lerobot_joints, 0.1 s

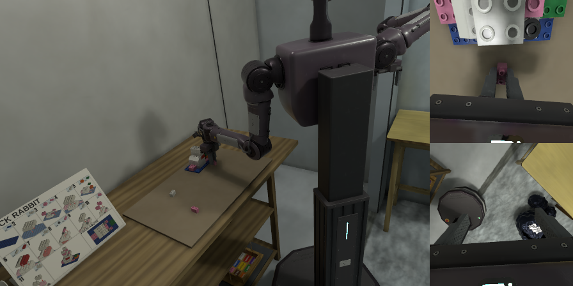R joints 0 113 -14 107 -70 18 108, 369 -490 299, 0 0 -100, 0 -100 0, 110. L joints 4 1 35 90 -26 -93 -146, 419 415 50, 0 1 -100, 67 -74 0, 14. Torso joints 856. Base. Camera -957 487 864, 89 -6 -46, -15 -98 -15
{"right_j1.pos": 0.0, "right_j2.pos": 112.8, "right_j3.pos": -14.0, "right_j4.pos": 107.4, "right_j5.pos": -69.8, "right_j6.pos": 17.7, "right_j7.pos": 107.9, "right_grip.pos": 100, "left_j1.pos": 3.8, "left_j2.pos": 1.0, "left_j3.pos": 34.6, "left_j4.pos": 89.6, "left_j5.pos": -26.1, "left_j6.pos": -93.2, "left_j7.pos": -146.4, "left_grip.pos": 13, "t1.pos": 855.8, "forward.pos": 0.0, "left.pos": 0.0, "turn_left.pos": 0.0}

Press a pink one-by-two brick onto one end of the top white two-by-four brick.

{"right_j1.pos": 0.0, "right_j2.pos": 112.8, "right_j3.pos": -13.9, "right_j4.pos": 107.4, "right_j5.pos": -69.8, "right_j6.pos": 17.7, "right_j7.pos": 107.8, "right_grip.pos": 100, "left_j1.pos": 6.9, "left_j2.pos": 0.3, "left_j3.pos": 36.2, "left_j4.pos": 92.7, "left_j5.pos": -23.3, "left_j6.pos": -99.3, "left_j7.pos": -142.4, "left_grip.pos": 6, "t1.pos": 855.8, "forward.pos": 0.0, "left.pos": 0.0, "turn_left.pos": 0.0}
